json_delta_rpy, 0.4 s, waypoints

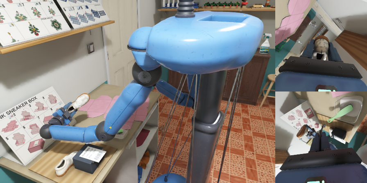R 378 22 218, 57 62 -54, -71 3 -71, 9. L 621 212 202, 32 -95 4, 49 20 85, 45. Base. Camera -282 793 807, 51 -73 -46, -83 -56 -3

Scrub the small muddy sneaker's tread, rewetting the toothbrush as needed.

{"right": {"position": {"x": -60.7, "y": -1.4, "z": -47.3}, "rotation": {"roll": -20.9, "pitch": -13.8, "yaw": 23.9}, "grip": 0.00}, "left": {"position": {"x": 0.2, "y": -0.3, "z": 0.6}, "rotation": {"roll": 0.0, "pitch": 0.1, "yaw": 0.2}, "grip": 0.38}, "base": {"forward": -0.3, "left": 0.5, "turn_left": 0.0}}
